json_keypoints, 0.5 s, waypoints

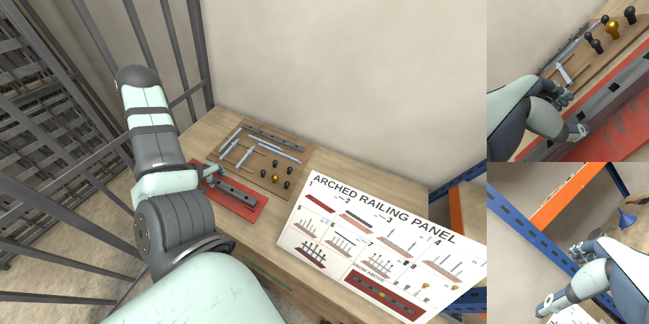R 444 -310 430, 53 85 1, 84 -52 -13, 81, tips 13 -10 103, 18 89 104, 3 90 105, -11 90 102. L 253 449 62, 20 -12 -97, -93 -35 -15, 42, tips 12 -12 104, 18 -67 105, 3 -66 105, -10 -67 103. Base. Head 54 52. Camera 96 62 688, 36 50 -78, 81 -59 0
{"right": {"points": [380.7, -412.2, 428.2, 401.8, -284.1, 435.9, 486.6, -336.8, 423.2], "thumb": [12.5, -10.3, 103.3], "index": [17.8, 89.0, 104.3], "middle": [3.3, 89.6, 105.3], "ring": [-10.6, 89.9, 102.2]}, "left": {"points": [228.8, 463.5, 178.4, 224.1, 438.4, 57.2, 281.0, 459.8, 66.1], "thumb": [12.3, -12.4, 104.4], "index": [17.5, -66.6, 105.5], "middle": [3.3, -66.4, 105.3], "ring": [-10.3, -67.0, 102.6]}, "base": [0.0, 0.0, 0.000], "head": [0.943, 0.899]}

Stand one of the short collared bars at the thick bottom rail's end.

{"right": {"points": [381.0, -412.4, 427.9, 402.1, -284.3, 435.7, 486.9, -336.9, 423.1]}, "left": {"points": [259.6, 500.8, 207.4, 268.8, 461.8, 91.9, 307.4, 487.4, 95.7], "thumb": [12.8, -19.1, 103.9], "index": [17.5, -59.7, 105.5], "middle": [3.4, -60.7, 104.8], "ring": [-10.3, -59.8, 102.6]}, "base": [-0.1, 0.1, 0.000]}
